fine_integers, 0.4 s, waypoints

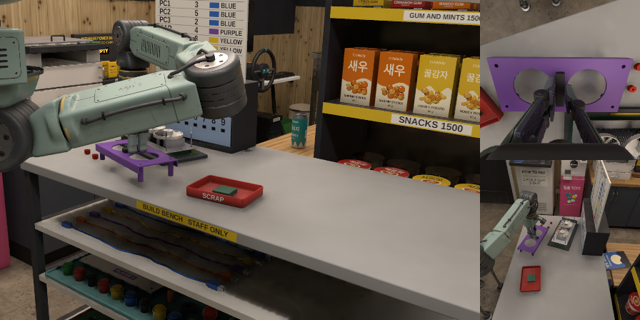R 569 125 77, 0 0 -100, 13 99 0, 13. Base. Camera -123 -876 400, 69 66 -29, 70 -72 4
56885,12499,7688,1985,31337,36,1330,0,0,0

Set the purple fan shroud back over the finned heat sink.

58506,13693,15511,1999,31335,49,15,4,2,0
